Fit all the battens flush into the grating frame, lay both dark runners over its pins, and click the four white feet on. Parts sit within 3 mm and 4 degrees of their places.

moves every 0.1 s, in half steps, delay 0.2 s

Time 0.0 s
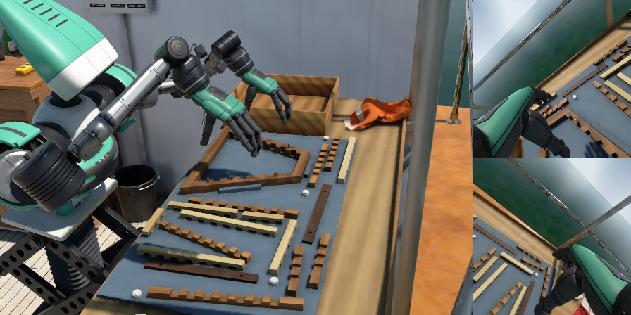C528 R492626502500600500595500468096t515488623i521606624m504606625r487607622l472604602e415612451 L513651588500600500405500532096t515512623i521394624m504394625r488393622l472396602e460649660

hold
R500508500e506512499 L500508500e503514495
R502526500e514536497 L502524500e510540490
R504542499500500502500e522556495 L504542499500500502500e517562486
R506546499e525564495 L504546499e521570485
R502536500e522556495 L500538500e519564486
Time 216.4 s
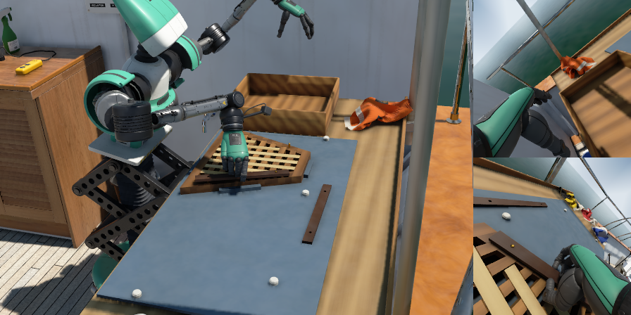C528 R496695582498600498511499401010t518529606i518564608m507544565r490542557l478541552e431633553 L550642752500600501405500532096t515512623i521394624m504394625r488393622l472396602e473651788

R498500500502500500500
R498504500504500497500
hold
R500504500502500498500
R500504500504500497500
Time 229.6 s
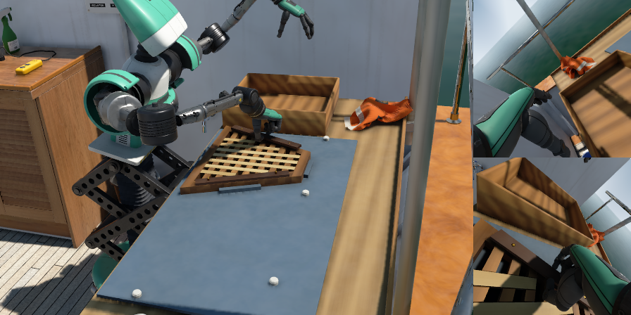C528 R516695643504600501562497579010t517529607i518564608m507545564r490542557l478541552e445639559 L550642752500600501405500532096t515512623i521394624m504394625r488393622l472396602e473651788

R500502500
R500506500500500502500
R498506500
R498506502498500502500
hold
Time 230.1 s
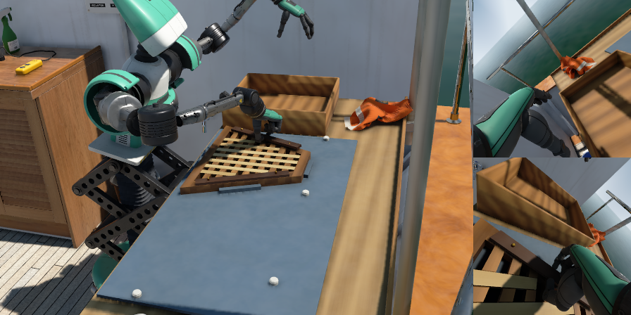C528 R516696643503600502562497579010t517529607i518564608m507545564r490542557l478541552e445640559 L550642752500600501405500532096t515512623i521394624m504394625r488393622l472396602e473651788

hold
R500500500
hold
Rt501501499i501496498
Rt500501500i500498500
Rt500499500i500501500
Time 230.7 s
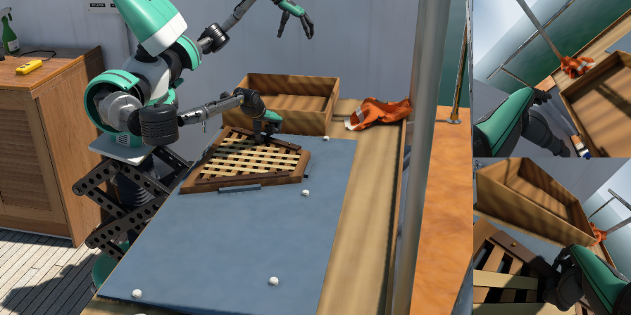C528 R516696643502600501562498579010t518529607i518564608m507545564r490542557l478541552e445640560 L550642752500600501405500532096t515512623i521394624m504394625r488393622l472396602e473651788

hold
Rt499498500i500502500
Rt499497500i499503500
Rt499494500i499506499m500500502r500500501l500500501
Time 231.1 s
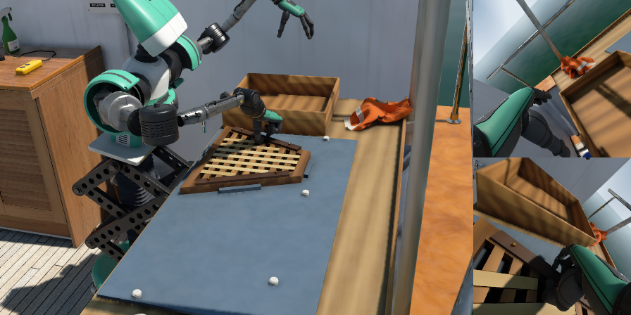C528 R516696643502600501562498579013t517527607i518565608m507545564r490542557l478541552e445640560 L550642752500600501405500532096t515512623i521394624m504394625r488393622l472396602e473651788

Rm500499505r500500503
Rt500498500m500499507r500500504l501498505
Rt500500499i500501500m500499507r500500504
Rr500500503l500500503
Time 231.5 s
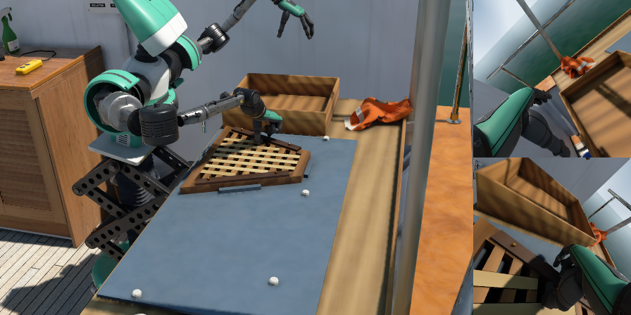C528 R516696643502600501562498579021t517522607i517571607m507544569r490542560l478540554e445640560 L550642752500600501405500532096t515512623i521394624m504394625r488393622l472396602e473651788

Rm500500503r500500502l500500503
Rr500500502l500500502
hold
Rr500499501l501500501
R500498500t500502500i500498500r500498502
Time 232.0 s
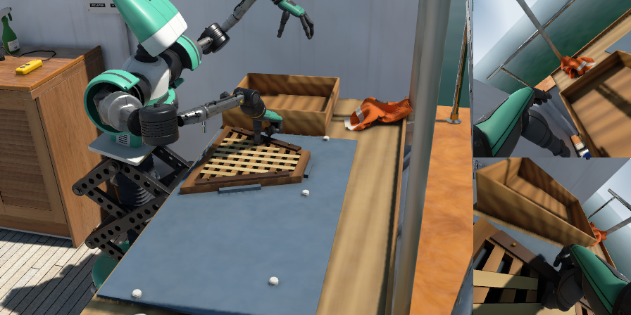C528 R516696643502600501562498579020t517522606i517571607m507544574r490542564l478539559e445640560 L550642752500600501405500532096t515512623i521394624m504394625r488393622l472396602e473651788

R500486500m500500499r500499501
R504474499m499500500r500499501
R525470503500506500500t500501500i500498500
R552474505500514500500i500500501m500500501
R582486509500520502500i500501500e546486541
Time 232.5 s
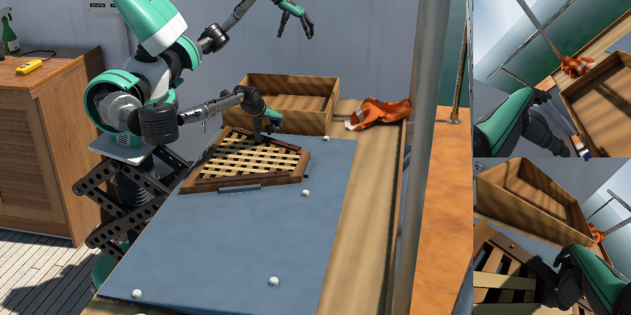C528 R517693643502600501562498578017t517524606i517569607m506544574r490540566l479539559e446638561 L549642752500600501405500532096t515512623i521394624m504394625r488393622l472396602e473651788

R601496511500522502500i500501500e557488555
R609500512500524500500
R608500510500526500500
R608500510500526500500
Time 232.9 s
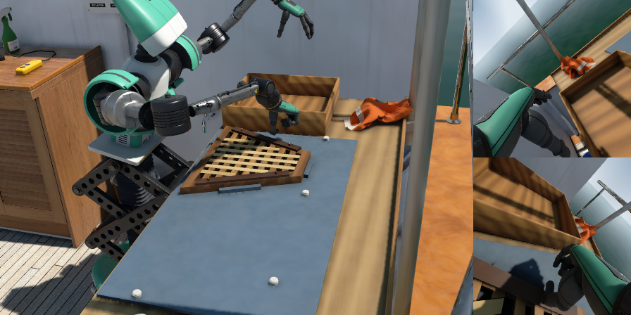C528 R535690646500600501573499569017t517525606i517570608m506544574r490540566l479539559e458637571 L550642752500600501405500532096t515512623i521394624m504394625r488393622l472396602e473651788

R608500510500526498500
R600510510498524498500e547512586
R584518509498520498500e538514582
R550530506500512498500
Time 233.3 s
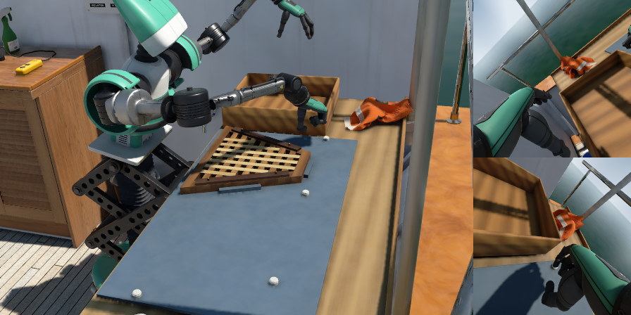C528 R558690648499600501584500554017t517525606i517570608m506544575r490540566l479539559e469639589 L550642752500600501405500532096t515512623i521394624m504394625r488393622l472396602e473651788

R519536502
R504524499
hold
hold
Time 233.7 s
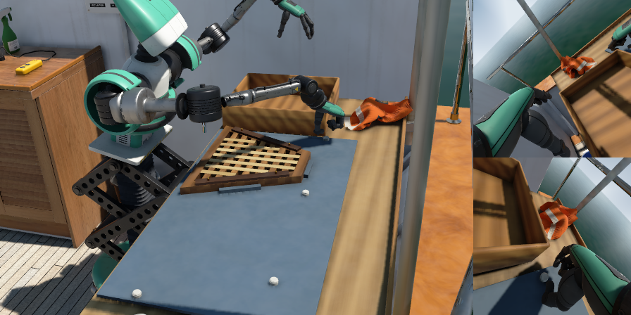C528 R567697649499600501588500547017t517525606i517570608m506544575r490540566l479539559e472643596 L550642752500600501405500532096t515512623i521394624m504394625r488393622l472396602e473651788

R500500500
hold
R496508501500502500500
R495518503
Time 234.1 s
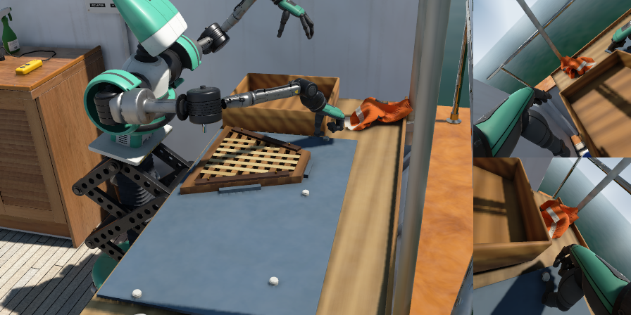C528 R567697649500600501588500547017t517525606i517570608m506544575r490540566l479539559e472643596 L550642752500600501405500532096t515512623i521394624m504394625r488393622l472396602e472651788

R497520505
R498518502
R500516500
R500514498
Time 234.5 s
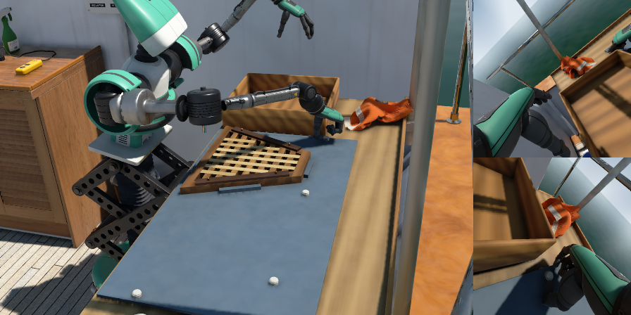C528 R567700650500600501589500547017t517525606i517570608m506544575r490540566l479539559e472645596 L550642752500600501405500532096t515512623i521394624m504394625r488393622l472396602e473651788

R500508500
hold
R498502500
hold
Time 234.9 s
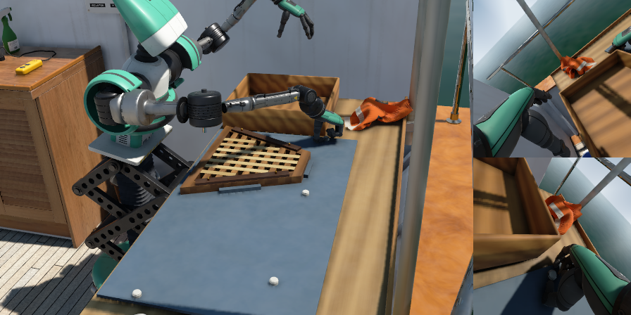C528 R567703650500600501589500546017t517525606i517570607m506544575r490540566l479539559e472646596 L549642752500600501405500532096t515512623i521394624m504394625r488393622l472396602e473651788

Rt500502500i500498500
Rt501505500i501496500
hold
Ri500496501
Ri500496501
Rt500501500i500496501
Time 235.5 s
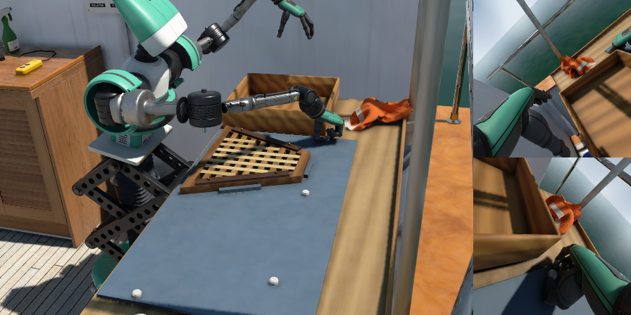C528 R567703650500600501589500547011t517529606i518566607m506544575r490540566l479539559e472646596 L549642752500600501405500532096t515512623i521394624m504394625r488393622l472396602e473651788

Rt500502500i501495500
Rt500503500
Rt500500499i500499499m500500499
Rt500502498i500498498m500500497r500500497l500500498
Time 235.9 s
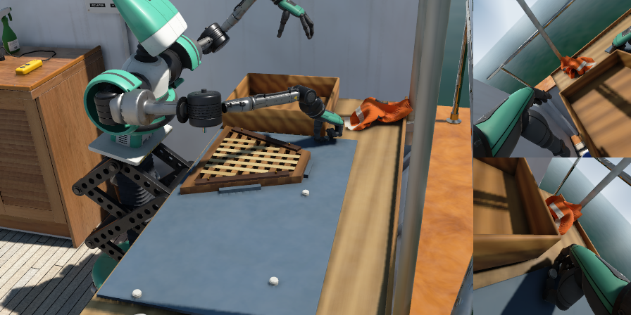C528 R567703650500600501589500547008t517530606i518562608m506544575r490540566l479539559e472646596 L549642752500600501405500532096t515512623i521394624m504394625r488393622l472396602e473651788

hold
Rt500503499i500497499m500500497r500500497l500500497
Ri500497500m500500497r500500497
Rm500500497r500500497l501501498
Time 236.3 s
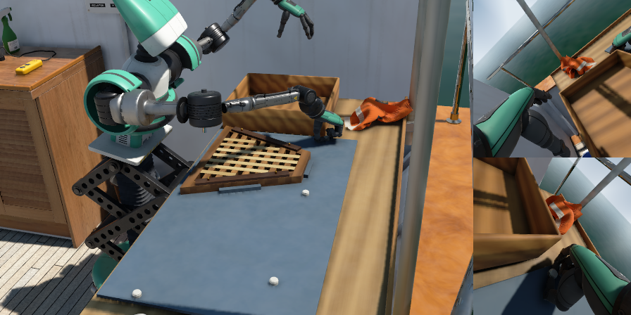C528 R567703650500600501589500547007t518531605i518562606m506544572r490540564l479539558e472646596 L549642752500600501405500532096t515512623i521394624m504394625r488393622l472396602e473651788

Rm500500497r500500497l501501498
hold
R500494500m500500497r500501498l500500498
R500486500
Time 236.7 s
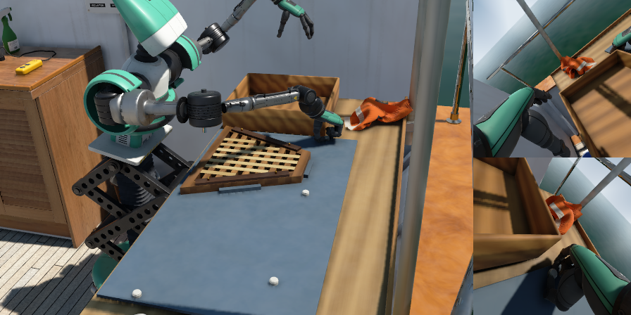C528 R567703650500600501588500547006t517532606i518562607m506544568r490540560l479540555e472646596 L549642752500600501405500532096t515512623i521394624m504394625r488393622l472396602e473651788

R500476500t501503499i501495498m500501498r500501498l500501498
R500470500
R500460500
R494456501t500503499r500501499e495472495
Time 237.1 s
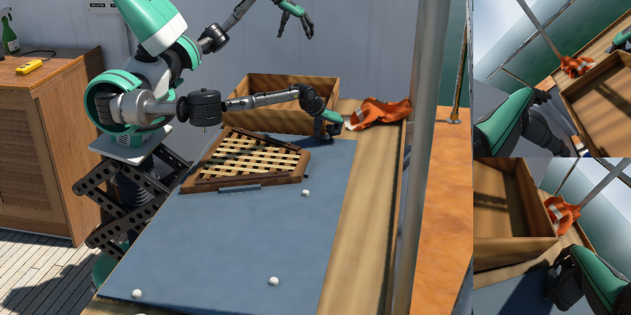C528 R567700650500600501589500547006t518532606i518562607m506544565r490541558l479541553e472644595 L550642752500600501405500532096t515512623i521394624m504394625r488393622l472396602e473651788

R470458504
R439468509
R412482510
R397494514e458460437
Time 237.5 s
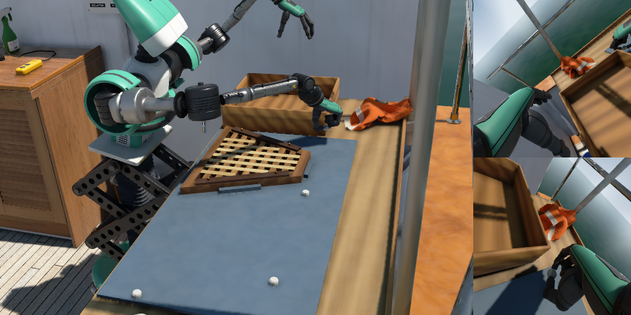C528 R562691650500600501589500547007t518532606i518562607m506545565r490542557l479541552e469637590 L550642752500600501405500532096t515512623i521394624m504394625r488393622l472396602e473651788

R389498515502498500500e457462444
R389500517e457466450
R389502517e458472456
R389502517e462476465
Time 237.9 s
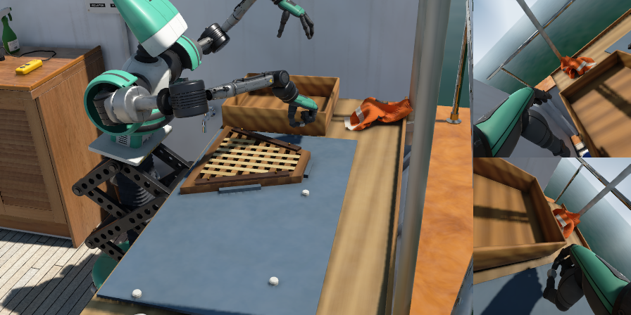C528 R540690653501600501588499547007t518532606i518562607m506545565r490542557l479541552e460629577 L549642752500600501405500532096t515512623i521394624m504394625r488393622l472396602e473651788

R389500517500500502500e465480469
R391500517e466480473
R397500516
R407500514
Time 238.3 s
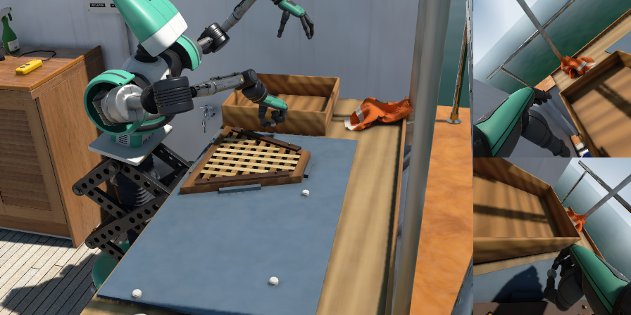C528 R517690657501600501588498547007t518532606i518562607m506545565r490542557l479541552e452624570 L550642752500600501405500532096t515512623i521394624m504394625r488393622l472396602e472651788

R429498511
R451500508
R475500505
R490500502
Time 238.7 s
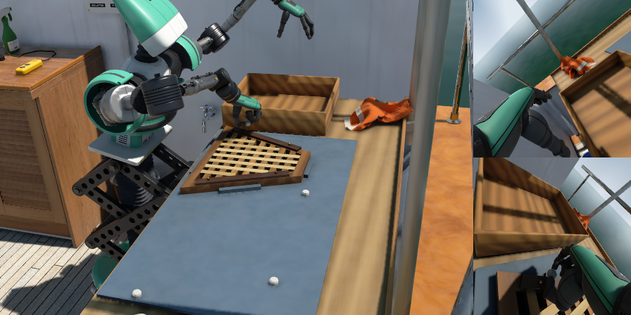C528 R499690659501600501588499547007t518532606i518562607m506545565r490542557l479541552e448623567 L549642752500600501405500532096t515512623i521394624m504394625r488393622l472396602e473651788

hold
hold
R502504498
R500510498
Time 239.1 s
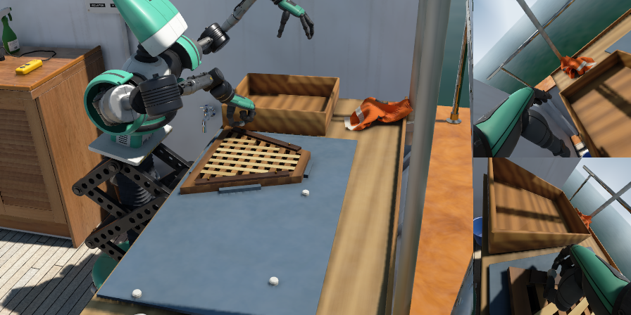C528 R497690659500600501588499547007t518532606i518562607m506545565r490542557l479541552e448623567 L550642752500600501405500532096t515512623i521394624m504394625r488393622l472396602e473651788

R500512498
R500512498e500498500
R500510498
R500506498
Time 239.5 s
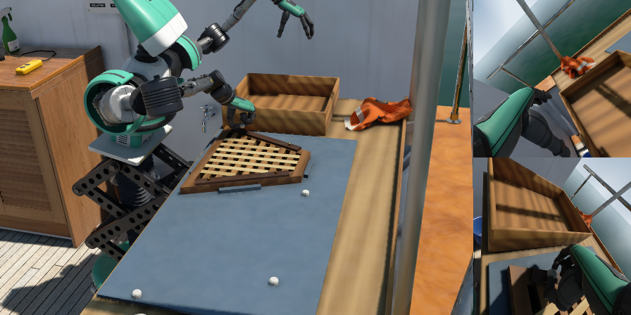C528 R497693659500600501588499547007t518532606i518562607m506545565r490542557l479541552e448624567 L550642752500600501405500532096t515512623i521394624m504394625r488393622l472396602e473651788

R500504500
hold
R500504502
hold
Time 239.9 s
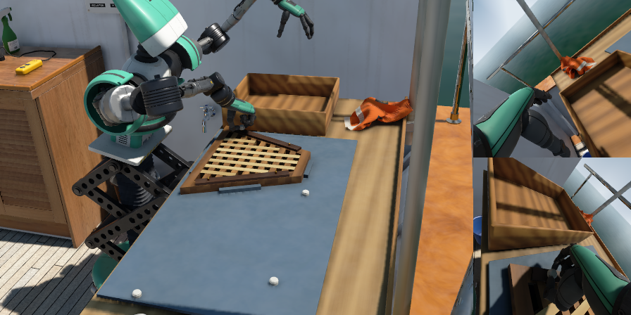C528 R497693659500600501588499547007t518532606i518562607m506545565r490542557l479541552e448624567 L549642752500600501405500532096t515512623i521394624m504394625r488393622l472396602e473651788

R500504500
R500504498
hold
R500506500
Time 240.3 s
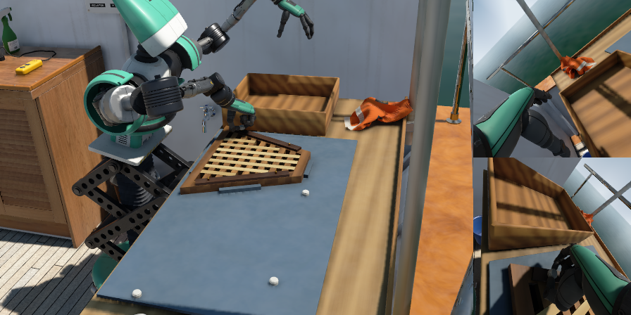C528 R497694659500600501588499547006t518532606i518562607m506545565r490542557l479541552e449624567 L549642752500600501405500532096t515512623i521394624m504394625r488393622l472396602e473651788

hold
hold
hold
Rt500502499i500498499
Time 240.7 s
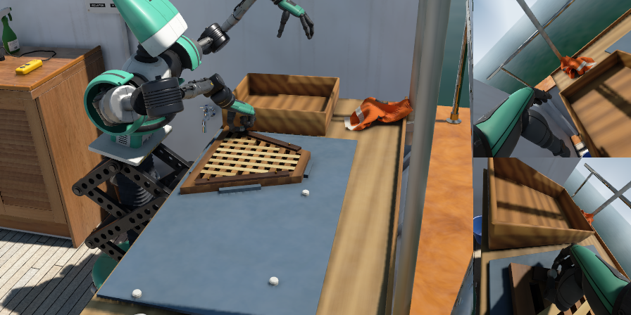C528 R497695659500600501588499547007t518531606i518562607m506545565r490542557l479541552e449624567 L549642752500600501405500532096t515512623i521394624m504394625r488393622l472396602e473651788

Rt500501500i500499500
Rt500499500i500501500
Rt500498500i500502500
Rt500497500i500502499
